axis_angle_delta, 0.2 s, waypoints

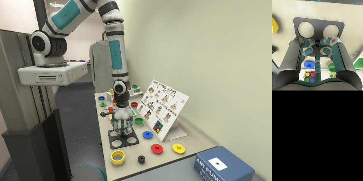R 415 -103 45, 0 0 -100, 56 83 0, 37, tips 0 -26 147, 25 -9 147, 16 21 147, -16 22 147, -25 -8 146. Base. Camera 442 -684 473, 7 94 -32, 100 -7 2

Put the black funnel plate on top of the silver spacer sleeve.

position: 0.0 0.1 -0.9; gripper: 3.4; thumb: 0.0 0.2 0.0; index: -0.2 0.1 0.0; middle: -0.1 -0.1 0.0; ring: 0.1 -0.2 0.0; little: 0.0 0.0 0.1
base: 0.0 0.0 0.0
